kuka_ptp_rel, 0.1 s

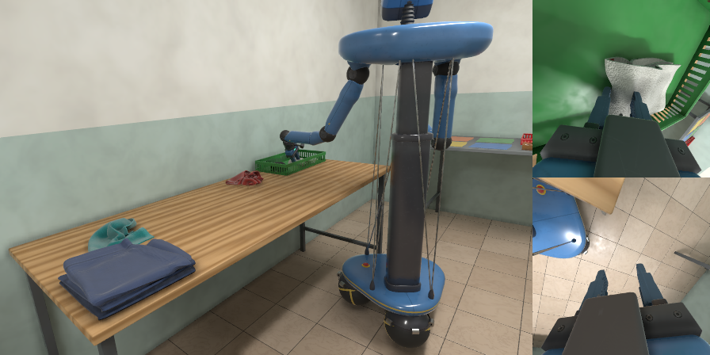R joints -7 -8 123 1 -107 -82, 402 -170 91, 15 4 -99, 99 -1 15, 50. L joints 52 24 68 32 -90 4, 486 540 37, 43 -30 -85, 70 -48 53, 35. Torso joints 709. Base. Camera -1683 546 505, 96 9 -26, 8 -100 -5

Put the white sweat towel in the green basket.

L: PTP_REL {A1 0.76, A2 -0.26, A3 1.59, A4 0.38, A5 -1.55, A6 0.06}
L: GRIP(40.5)
